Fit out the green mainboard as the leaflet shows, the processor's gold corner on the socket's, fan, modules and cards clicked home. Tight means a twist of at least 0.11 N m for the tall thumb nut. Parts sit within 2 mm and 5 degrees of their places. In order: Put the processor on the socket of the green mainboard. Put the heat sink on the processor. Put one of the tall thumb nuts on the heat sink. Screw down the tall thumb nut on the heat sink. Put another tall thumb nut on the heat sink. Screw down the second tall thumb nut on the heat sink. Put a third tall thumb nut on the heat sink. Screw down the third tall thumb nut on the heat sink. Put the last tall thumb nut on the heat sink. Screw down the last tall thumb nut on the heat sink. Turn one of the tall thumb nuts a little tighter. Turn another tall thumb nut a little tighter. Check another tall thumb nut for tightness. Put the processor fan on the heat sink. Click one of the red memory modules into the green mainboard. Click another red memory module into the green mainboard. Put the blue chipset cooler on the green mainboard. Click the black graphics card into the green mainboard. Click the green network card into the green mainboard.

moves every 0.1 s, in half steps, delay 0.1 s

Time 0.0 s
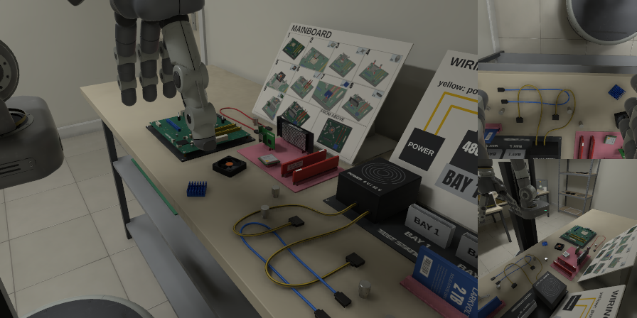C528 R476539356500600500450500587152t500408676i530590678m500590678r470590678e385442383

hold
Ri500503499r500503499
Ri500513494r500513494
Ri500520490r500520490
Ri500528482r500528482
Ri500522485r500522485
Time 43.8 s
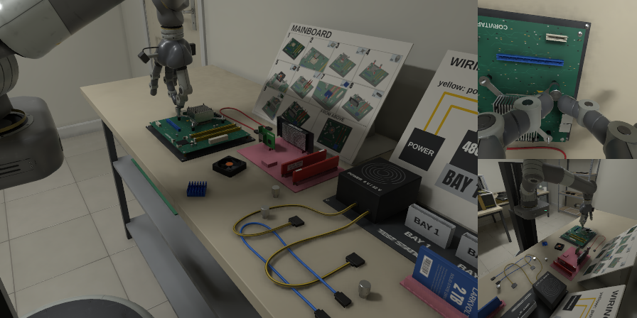C528 R453587505496600505442493582003t500484675i530601673m500510676r470605672e469491408

Rt500500501i500523485m500501501r500519485
Rt500498501i500521485m500504502r500516487
Rt500500501i500507494m500499500
Rm500502501r500505496
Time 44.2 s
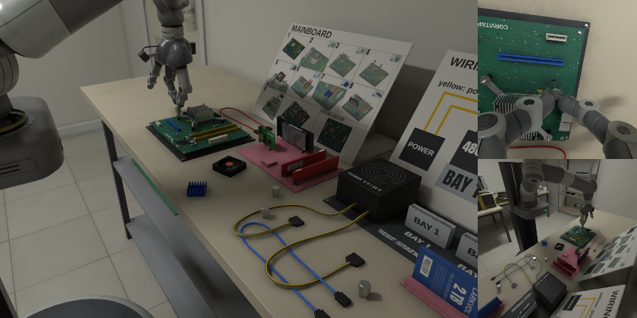C528 R453587505496600505442493582004t500484675i530622659m500511677r470619662e469491408

R499500498i500501499r500505496
Ri500503497r500505496
Rr500502498
Ri500503497
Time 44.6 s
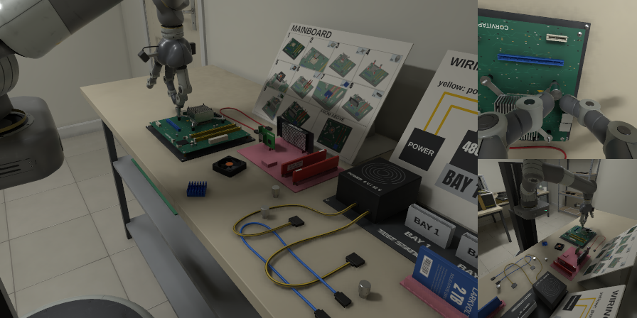C528 R453587505496600505442493582005t500484676i530622659m500513678r470624658e469490407

Ri500503497
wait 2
Rt500494500m500506500
Rt500490500m500510500
hold
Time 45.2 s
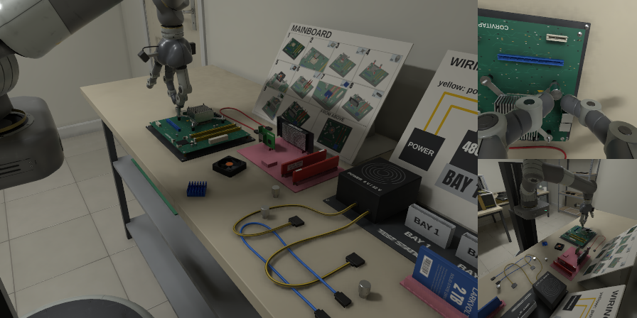C528 R453587505496600505442493582009t500482676i530622659m500515678r470624657e469490407

hold
hold
hold
R500504500503498501500
R501514497511498507500
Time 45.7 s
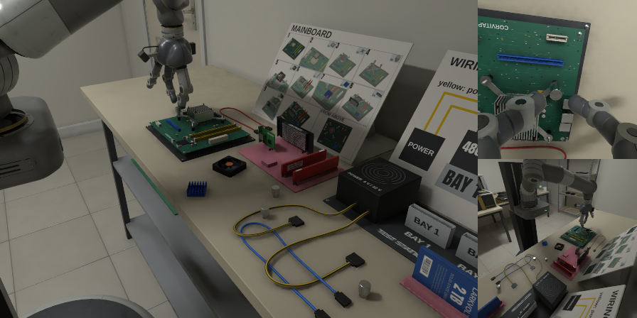C528 R453587505496600505442493582025t500475676i530622659m500523678r470624657e469490407

R501522496517498511500
R501528496512500509500
R500526500t500506500i500502498m500495500
R498516501
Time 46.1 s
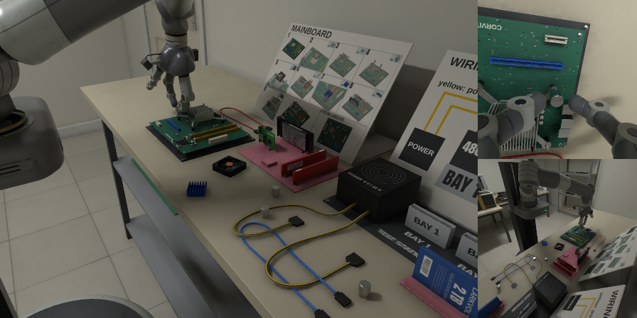C528 R453591504490599514442483580025t500475676i530622659m500523678r470624657e472496401

hold
Rt500505500i500503497m500495500
Rt500502499i500503497m500497499r500499501
Rt500505498i500499500m500493497r500494505
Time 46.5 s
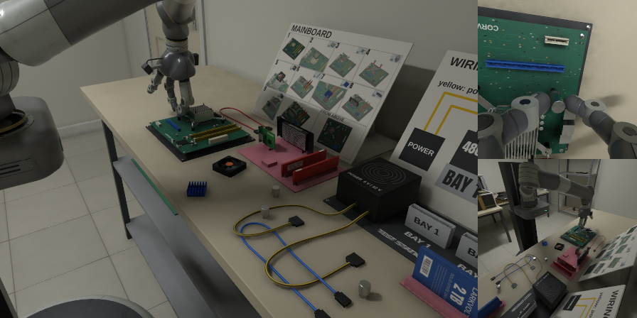C528 R453594505490599514442483580014t500480676i530621660m500517678r470624657e473497401

Rt500506497i500495504m500492496r500493506
Ri500493505r500493506
R500500500500510500500t500507498i500494504m500491497r500492506
R500498500500540500500i500496503r500492506e498496494
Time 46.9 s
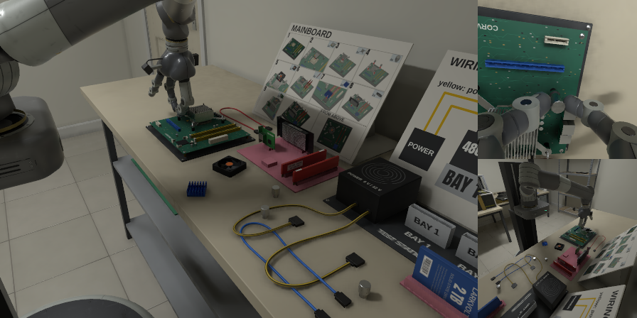C528 R453594505490599514443483581012t500481675i530611668m500516677r470618663e473497401

R498498501500568500500r500492506
R498500501502578499500i500502499r500492505e493484498
R497500499502576499500i500501499r500492505
R498498501500578500500e491482510
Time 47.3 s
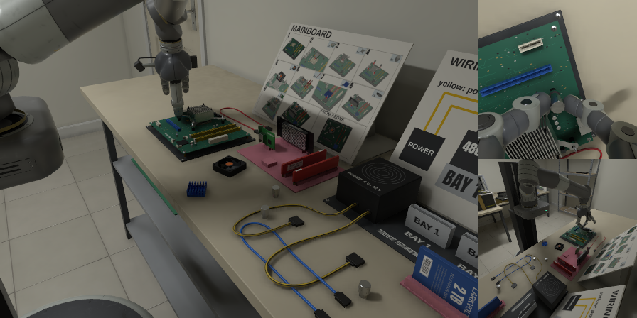C528 R453594504499599517490483598011t500481676i530608670m500516677r470608670e472495401

R498500501500580500500r500494503
R498500501500580500500i500497502e491484522
R499498503500580500500i500495503r500495502e496492525
R499500503500584500500r500495502e499502528
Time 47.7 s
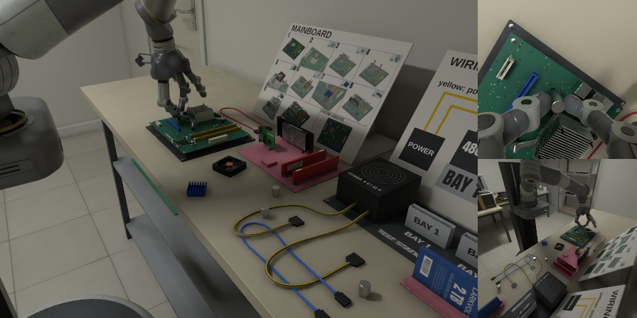C528 R452594504509599514549483586011t500481676i530607671m500516677r470601674e470491404

R499500503502588499500i500498501r500495502
R499500503502570499500i500498501m500492497r500496502e497498527
R499500503500532500500
hold
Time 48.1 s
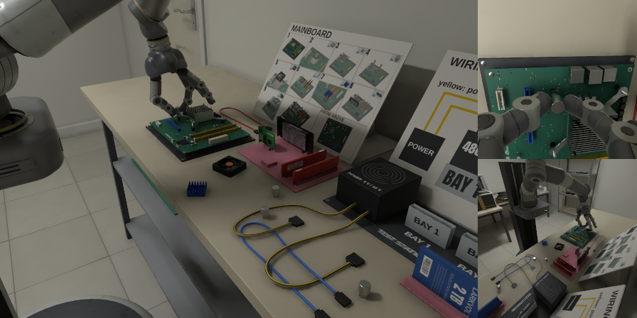C528 R452594505515599508587483546011t500481676i530603673m500516677r470596676e469491410

Ri500498501
hold
R500500500500500500500t500503499i500499500m500496499
R500500500500504500500t500501500i500501499m500499500
R500500500500484500500t500498500m500501500e489480498
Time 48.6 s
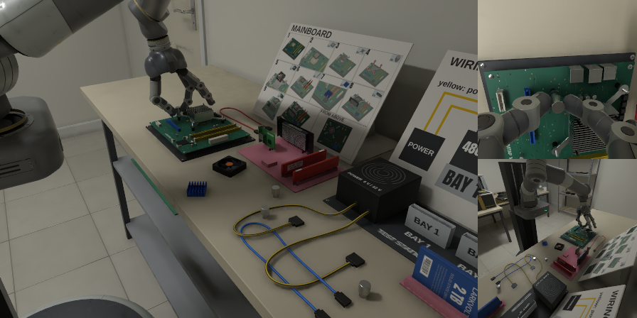C528 R452594505515599507588483545012t500481676i530601674m500516678r470595676e469491411

R502500499500444500500t500497500m500503500e473454490
R502498499500420500500t500496500i500501500m500504500
R502498499500416500500
R503500497501418502500i500504498r500506497
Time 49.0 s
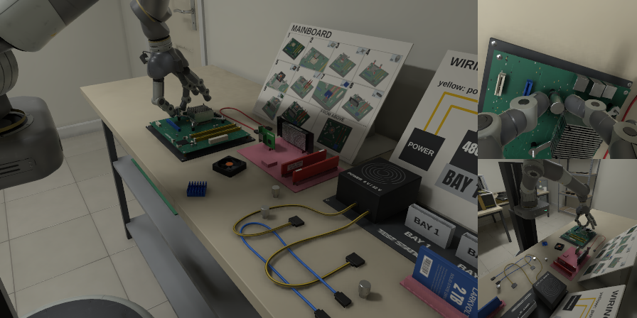C528 R452593505511599513560483578018t500478676i530603673m500519678r470595676e466485409

R503500497501420502500i500512492r500517491e514522469
R502500499500420500500i500516489m500501500r500519489
R503500501500422500500i500516488r500518489e514524485
R503500501500422500500t500506500i500512490m500495500r500517487
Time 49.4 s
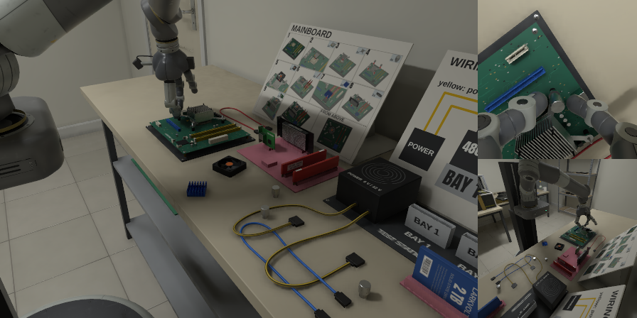C528 R452593505501599517502483599021t500476676i530616665m500521678r470611668e468488403

R502500499500422500500m500495500e512524493
R502502499500424500500m500495500
R503500501500446500500t500502499m500498499r500502498
R501500502500476500500t500504498i500501499m500494497r500498502
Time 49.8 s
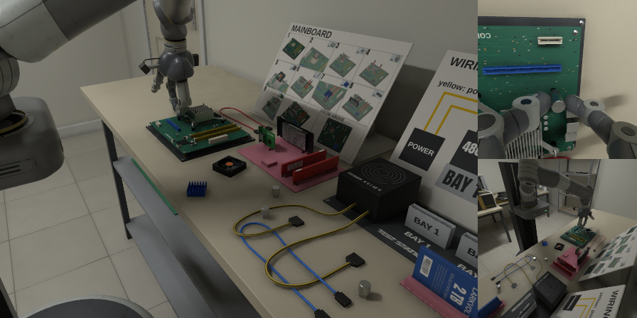C528 R453594504491599515448483584014t500480677i530621661m500517678r470624657e471493401

R498500501500516500500t500506497i500496503m500491496r500493506e486472509
R497500499500554500500i500493506r500490508e458424519
R496500499500574500500t500507498i500493506m500491497r500490507e442408527
R497498499500580500500i500495504r500492506
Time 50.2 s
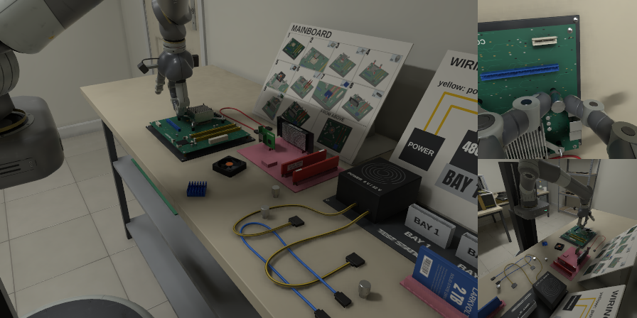C528 R453594505495599516467483593012t500481676i530614666m500516677r470616664e467486404

R498498501500578500500i500495503r500492505
R498500501500578500500r500492505
R496498501500580500500i500498501r500492505e469468526
R496500501502580499500i500495503r500492504e454458538
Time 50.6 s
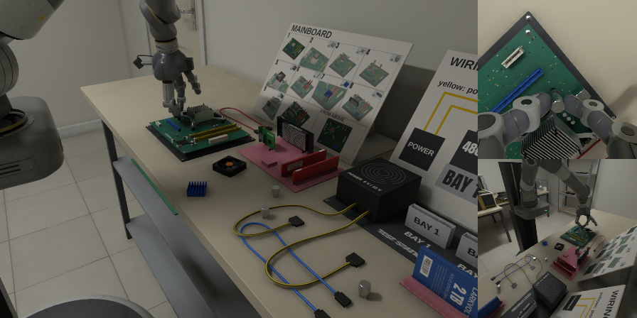C528 R452594504505599516527484595011t500481676i530608670m500516677r470606671e457473410

R496500501502582499500t500507497i500494504r500494503e429442557
R497498503500586500500
R499498503500584500500t500505498i500498501m500493498r500497501
R501498502500554500500t500502499i500501499m500498499r500501500
